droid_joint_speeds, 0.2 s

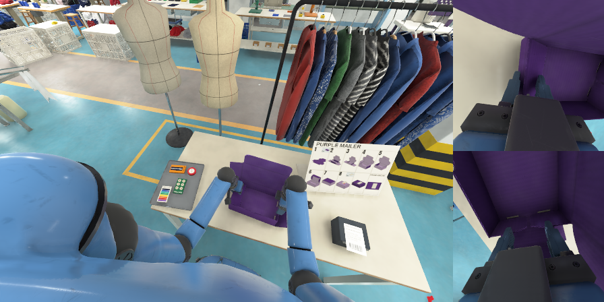R joints -13 8 95 0 -103 -75, 474 -128 83, 1 0 -100, 100 -3 1, 61. L joints -11 1 98 8 -84 8, 487 105 65, 23 -18 -96, -7 -98 17, 32. Torso joints 781. Camera 100 26 882, 60 21 -78, 33 -94 0

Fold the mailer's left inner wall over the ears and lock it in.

[0.00, 0.00, -0.01, 0.00, 0.00, 0.00, 0.34, -0.38, -0.31, 0.05, -0.84, 0.85, 0.45, 0.76, 0.000]
